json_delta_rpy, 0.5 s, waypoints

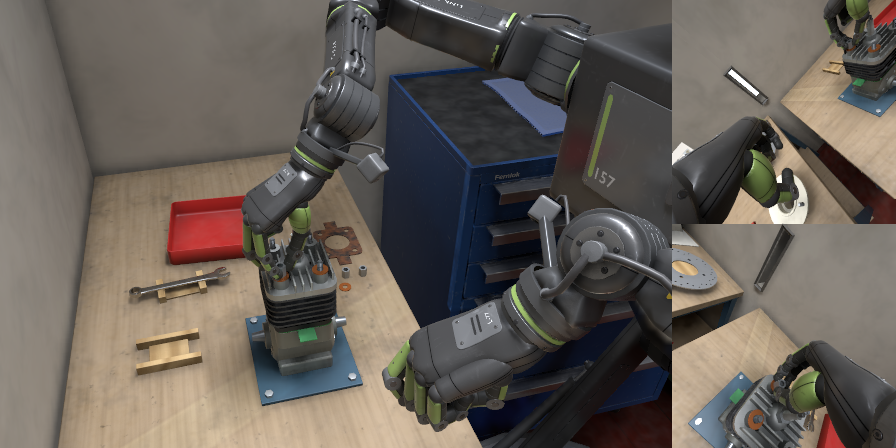R 501 -164 204, 0 -1 -100, 100 8 0, 3, tips 15 36 124, 24 55 125, 5 54 125, -10 40 57, -21 40 52. L 434 135 233, 1 0 -100, -92 39 0, 18, tips 17 -23 106, 17 -70 108, 6 -44 74, -10 -40 66, -21 -39 60. Base. Camera 666 440 706, -31 -76 -57, -93 38 0

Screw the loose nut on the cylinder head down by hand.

{"right": {"position": {"x": 1.0, "y": 1.2, "z": -0.5}, "rotation": {"roll": 0.6, "pitch": -7.9, "yaw": -60.9}, "grip": 0.00, "thumb": {"thumb_x": 1.3, "thumb_y": 12.1, "thumb_z": -4.6}, "index": {"index_x": -1.6, "index_y": -6.1, "index_z": -2.6}, "middle": {"middle_x": 0.0, "middle_y": -6.2, "middle_z": -3.0}, "ring": {"ring_x": -0.5, "ring_y": 1.4, "ring_z": -1.3}, "little": {"little_x": -0.2, "little_y": 1.4, "little_z": -1.7}}, "left": {"position": {"x": 0.5, "y": 0.7, "z": -0.3}, "thumb": {"thumb_x": 0.1, "thumb_y": 0.5, "thumb_z": 0.1}, "index": {"index_x": 0.0, "index_y": -0.1, "index_z": 0.0}, "middle": {"middle_x": 0.0, "middle_y": -0.1, "middle_z": -0.4}, "little": {"little_x": 0.3, "little_y": 0.0, "little_z": 0.1}}, "base": {"forward": 0.0, "left": -0.1, "turn_left": 0.0}}
